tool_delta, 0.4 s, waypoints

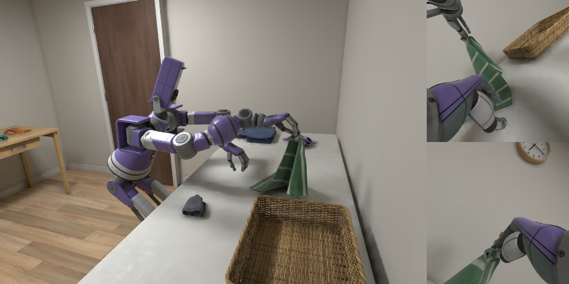R 332 305 1052, 67 68 -29, 63 -73 -26, 0, tips 16 44 124, 23 55 127, 6 44 122, -13 47 121. L 102 524 1210, 17 98 -12, -82 21 53, 33, tips 14 -23 124, 21 -71 126, 4 -71 125, -13 -72 122. Base. Camera 1393, -1 30 95, 100 5 0

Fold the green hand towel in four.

R500500500500499501500t505538477i496470485m498495497r500501500 L502495501500499496505t501503500i500497500m500497500r500497500 B500500500
